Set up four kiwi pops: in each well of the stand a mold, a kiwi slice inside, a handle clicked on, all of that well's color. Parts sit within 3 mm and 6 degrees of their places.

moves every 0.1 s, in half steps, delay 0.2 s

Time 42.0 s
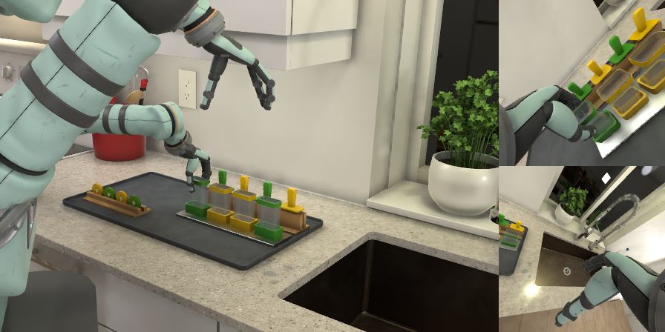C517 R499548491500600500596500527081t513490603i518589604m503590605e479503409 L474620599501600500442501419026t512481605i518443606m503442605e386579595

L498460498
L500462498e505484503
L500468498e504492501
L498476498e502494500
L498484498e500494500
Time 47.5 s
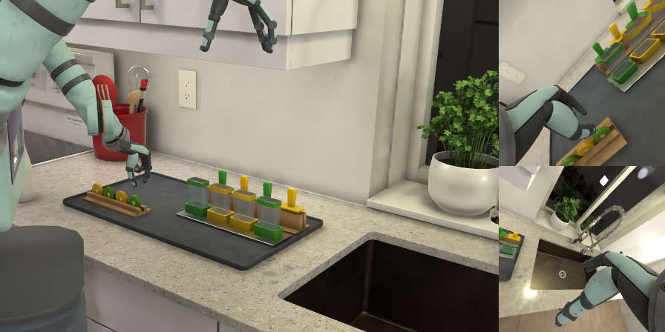C517 R499525491500600500596500527081t513490603i518589604m503590605e475479409 L437621602503600503442504418012t513478604i513444606m505463562e376520589

L493502497
L498498498
hold
hold
L497508496t500497500i500505500
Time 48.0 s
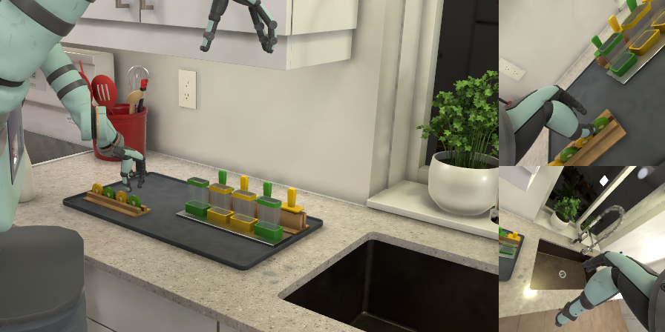C517 R499525491500600500596500527081t513490603i518589604m503590605e475479409 L435623602503600503442504418012t513478605i513444606m505464563e375521590

L497522494t500495500i500507500
L497528496502500500500t500495500i501507500
L499530496t500495500i501506500
L499522496t500495500
L497512496t500495500i500502499
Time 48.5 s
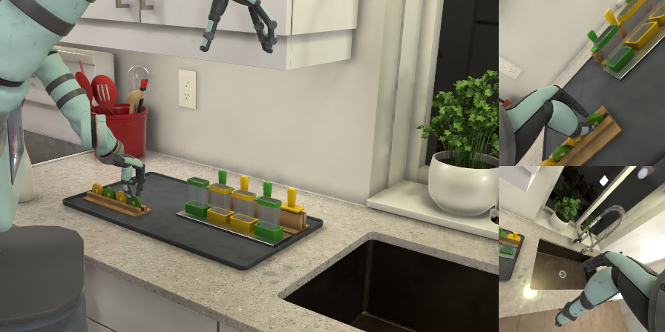C517 R499525491500600500596500527081t513490603i518589604m503590605e475479409 L434630602503600504442505418003t513473605i514451606m505464563e373530591

L498504498t500499500i500502499m500500499
L500500498t500497500i500500499
Li500501500
Lt500496499
L498498498
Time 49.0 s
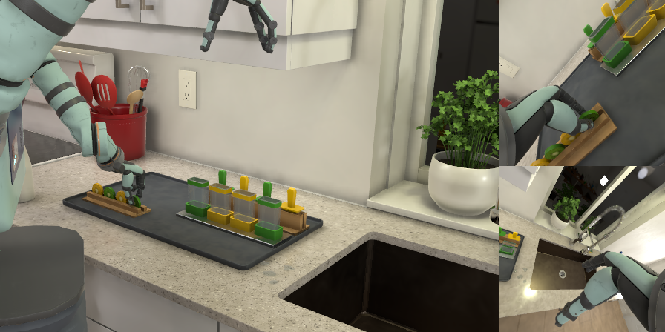C517 R499525491500600500596500527081t513490603i518589604m503590605e475479409 L434632602503600504442505418000t513470605i514453605m505463562e372533592

Lm500500501
Lt499498499
Lt499498499
Li500503499
Le494506499
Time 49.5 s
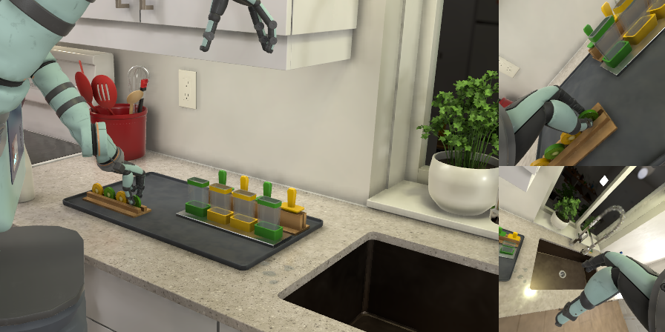C517 R499525491500600500596500527081t513490603i518589604m503590605e475479409 L434632602503600504442505418000t512468604i513452606m505464563e372533592

Le481516497
Lt500497500i500503499e471524495
Le466528494
L499498496e460538491
Le453552486
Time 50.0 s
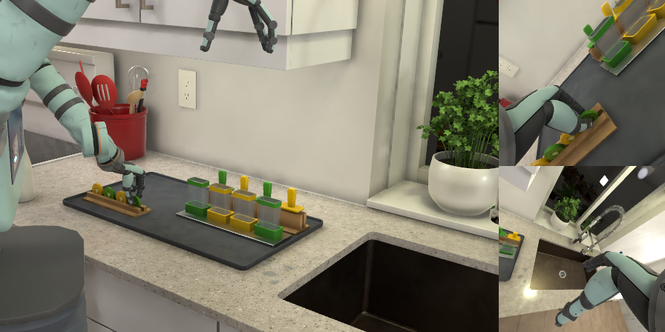C517 R499525491500600500596500527081t513490603i518589604m503590605e475479409 L434632602503600504442505418000t512469605i513453606m505464563e367537591

Li500503499e457550485
L498496498t501497499e472532489
hold
hold
Li501504499
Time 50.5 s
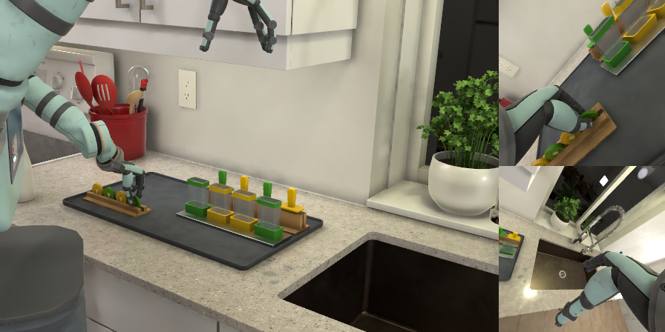C517 R499525491500600500596500527081t513490603i518589604m503590605e475479409 L434632602503600504442505418000t513468605i513453606m505464563e358547588

hold
L500496498
L500486498i500504498
L500470498
L501454496
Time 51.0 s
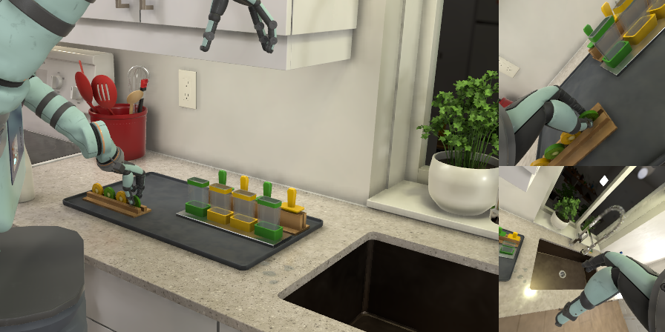C517 R499525491500600500596500527081t513490603i518589604m503590605e475479409 L434631602503600504442505418000t513469605i514453605m505464563e359546588

L507440495t500496498
L533444482i501504499e540442509
L565454468t501496498e560480518
L583460465t500497499i500502499m500500499e544538519
L587468464t501498500i500500499
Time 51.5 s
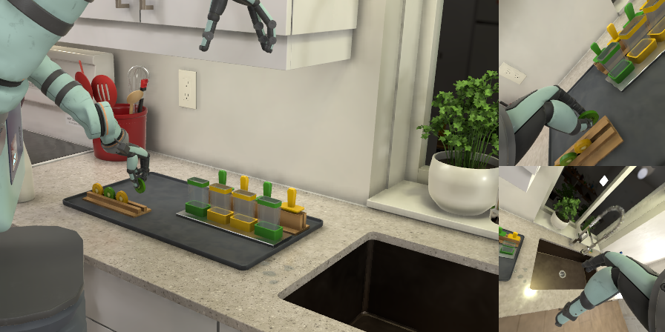C517 R498525491500600500596500527081t513490603i518589604m503590605e475479409 L440619599503600504442505418000t513469604i514453605m505463563e364534589

L588472460t500499500
L590472460m500500499
L592472459500502498500
L592474457
L592476457
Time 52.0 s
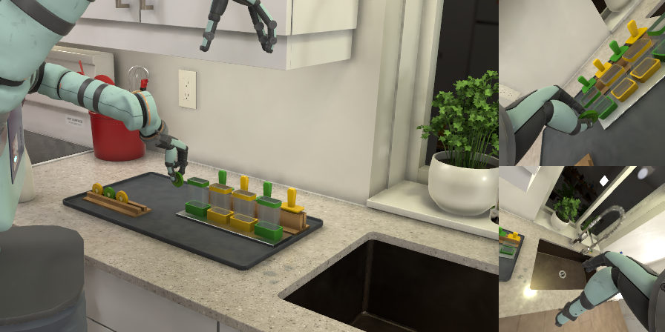C517 R499525491500600500596500527081t513490603i518589604m503590605e475479409 L467611588502600503442504419000t513469604i514452605m505463562e383558593

L592476459
L590480460
L588482460500502500500
L588484460
L588488458
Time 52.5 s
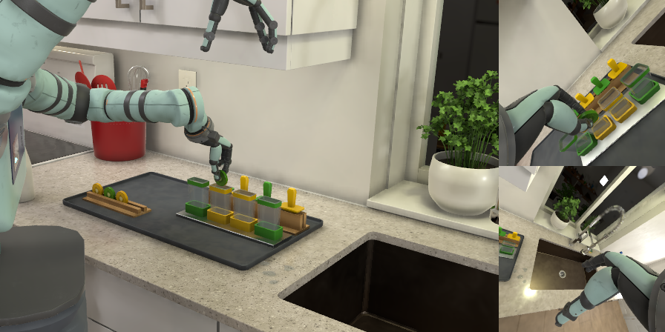C517 R499525491500600500596500527081t513490603i518589604m503590605e475479409 L491607578502600503442504419000t513469604i514452605m505463561e405570589

L579492462
L566496470
L549500477
L532504484
L515504493
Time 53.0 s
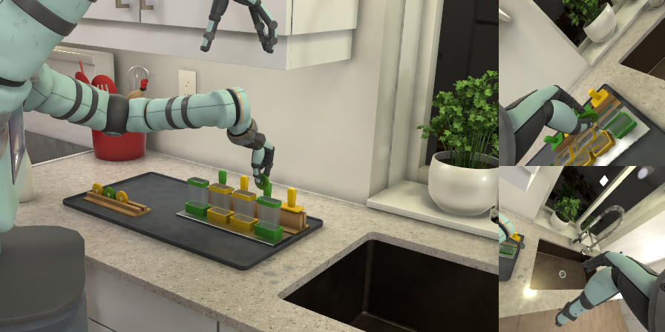C517 R499525491500600500596500527081t513490603i518589604m503590605e475479409 L514606568502600503441504419000t513469604i514452605m505463561e431574577

L504502497502502498500
hold
L496498499500500498500
hold
hold
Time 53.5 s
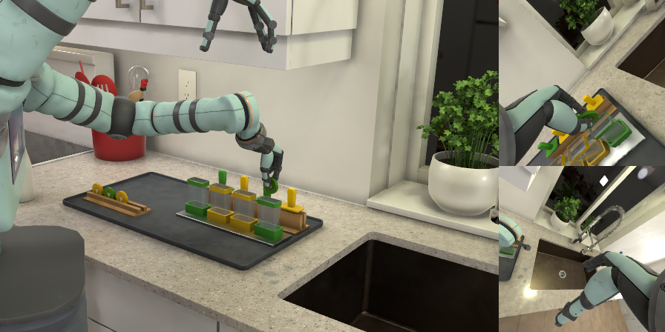C517 R499525491500600500596500527081t513490603i518589604m503590605e475479409 L516607567503600504441505420000t513469604i514452605m505463561e432575576

L499502496
L497508496
L497516496
L497520496500498500500
L497520496
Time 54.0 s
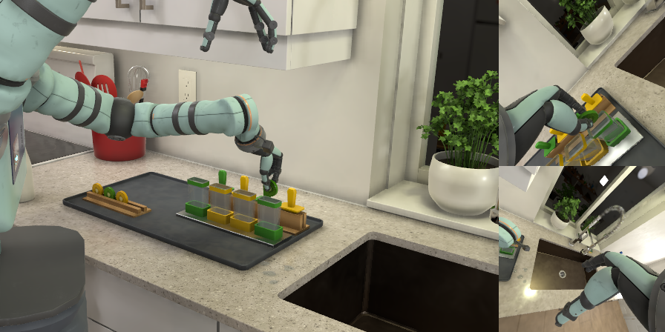C517 R499525491500600500596500527081t513490603i518589604m503590605e475479409 L516610567503600504441505420000t513469604i514452605m505463561e432576576

L498514498
L500506498
L499500496
hold
hold
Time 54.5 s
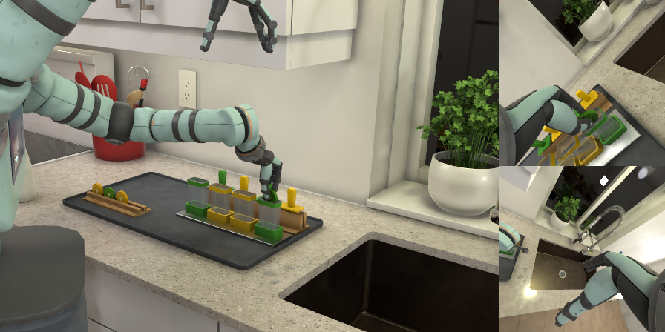C517 R499525491500600500596500527081t513490603i518589604m503590605e475479409 L516614567503600503442504419000t513469604i514452605m505463561e431577575

hold
Lt500499500i500501500
Lt500499500i500501500
Lt500499500i500501500
Lt500499500i500500499
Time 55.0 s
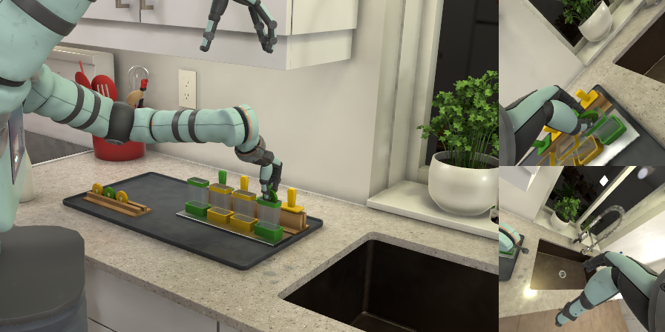C517 R499525491500600500596500527081t513490603i518589604m503590605e475479409 L516614567503600503442504419000t513469605i514452605m505463561e431577575

hold
hold
Li500501500
Lt500501500i500499501
Lt500502499
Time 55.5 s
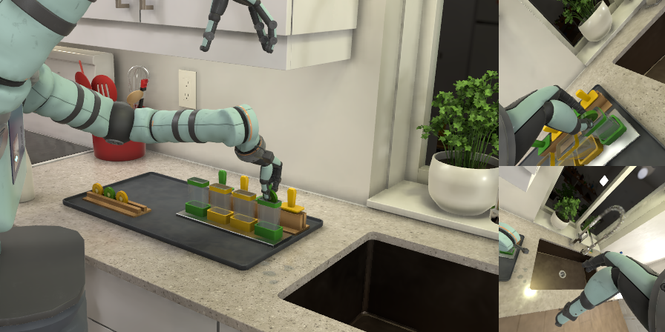C517 R499525491500600500596500527081t513490603i518589604m503590605e475479409 L516614567503600503442504419000t513469605i514451604m505463561e431577575

hold
Lt500502500
Lm500500501
hold
Li499499500
